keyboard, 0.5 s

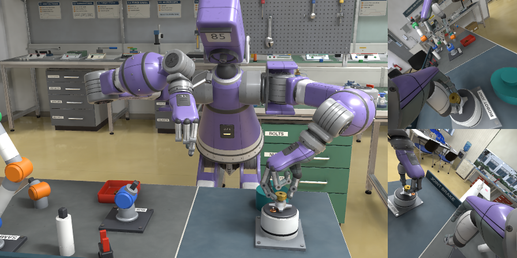R -15 349 1010, 0 100 0, 12 0 -99, 22, tips 15 21 124, 15 72 126, 6 43 74, -10 40 66. L 206 445 934, -1 100 1, 100 1 2, 24, tips 15 -27 124, 24 -65 126, 6 -65 125, -10 -42 56. Base. Camera 558, 0 29 96, 100 1 0

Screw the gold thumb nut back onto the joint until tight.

R> x1 L> w1 q40 l1 z12 thumb 0 6 0 index 0 -7 0 middle 0 -7 0 ring 0 1 6
